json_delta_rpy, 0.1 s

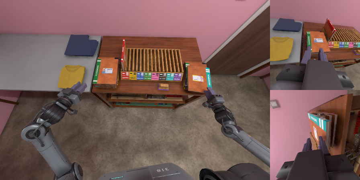R 394 -571 122, 94 -15 -31, -31 5 -95, 28. L 495 273 255, 83 -34 -44, -37 -93 0, 28. Base. Camera 215 -8 789, 36 -5 -93, -14 -99 0

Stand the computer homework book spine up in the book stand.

{"right": {"position": {"x": -9.9, "y": -3.1, "z": -9.5}, "rotation": {"roll": -0.9, "pitch": -3.2, "yaw": 0.0}}}
